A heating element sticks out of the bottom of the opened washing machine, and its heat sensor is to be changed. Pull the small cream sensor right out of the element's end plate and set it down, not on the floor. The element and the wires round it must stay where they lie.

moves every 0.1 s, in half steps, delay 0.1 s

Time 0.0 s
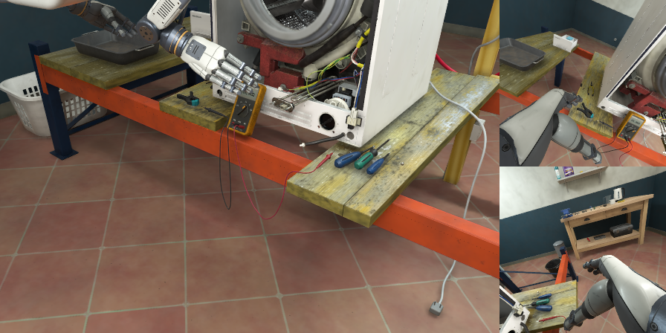C533 R497597495573561530545490411096t515488623i521606624m504606625r487607622l472604602e482527471 L409603605577562483490485402096t515512623i521394624m504394625r487393622l472396602e314560550

hold
R500502500 L500502500
R500508500e500508500 L500508500e500508500
R500516500e500516500 L500516500e500518500
R500524500e501524502 L500524500e500526500
R500530500e501530502 L500530500e500532500
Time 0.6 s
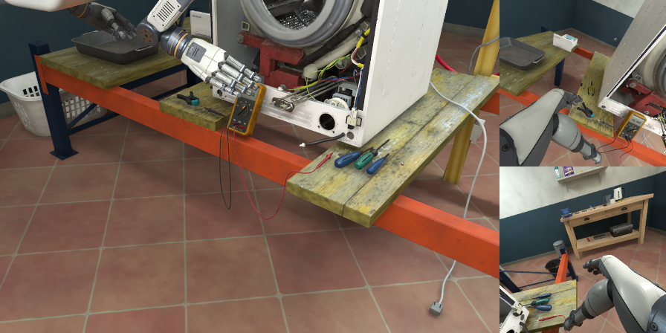C533 R497599495573561530545490411096t515488623i521606624m504606625r487607622l472604602e482529471 L409605605577562483490485402096t515512623i521394624m504394625r487393622l472396602e314561550

R500538500e500538500 L500536500e500538500
R500544500e497544499 L500544500e500542500
R500550500e495548499 L500550500e503544501
R500550500e495548499 L500550500e503544501
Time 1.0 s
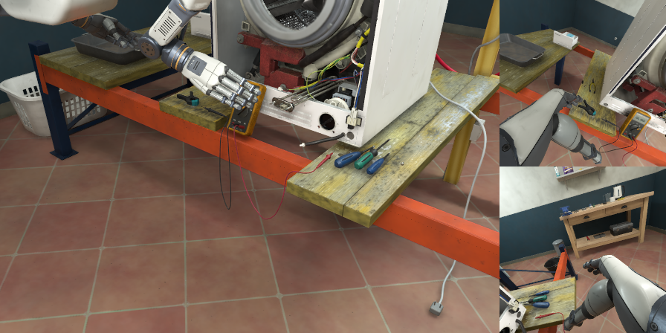C533 R497607495573561530545490411096t515488623i521606624m504606625r487607622l472604602e482537471 L409613604577562483490485402096t515512623i521394624m504394625r487393622l472396602e314569550

R500548500e497546499 L500548500e500544500
R500542500e500542500 L500542500e500542500
R500540500e500540500 L500540500e500542500
R500540500e500540500 L500540500e500542500
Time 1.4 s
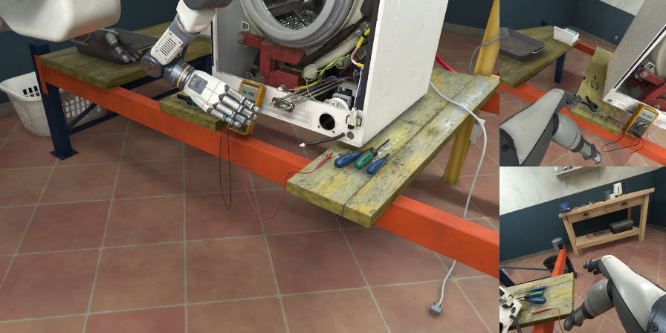C533 R497618495573561530545490411096t515488623i521606624m504606625r487607622l472604602e481547471 L409624605577562483490485402096t515512623i521394624m504394625r487393622l472396602e315579550

R500544500e500544500 L500544500e500542500
R500540500e501542502 L500542500e500542500
R500542500e500542500 L500542500e500542500
R500542500e501542502 L500540500e500542500
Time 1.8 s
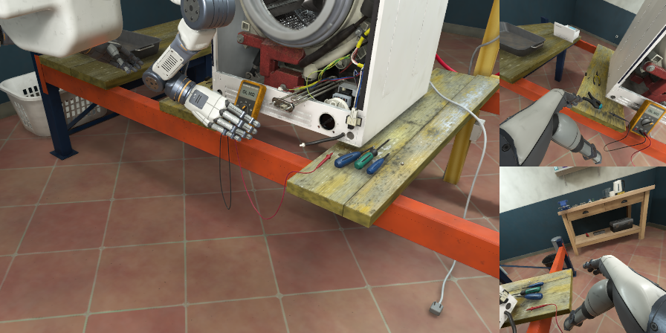C533 R497628495573561530545490411096t515488623i521606624m504606625r487607622l472604602e481558471 L409634605577562483490485402096t515512623i521394624m504394625r487393622l472396602e315590550

R500542500e500542500 L500540500e500540500
R500540500e500540500 L500542500e500542500
R500540500e502540499 L500540500e500542500
R500542500e500542500 L500540500e500542500
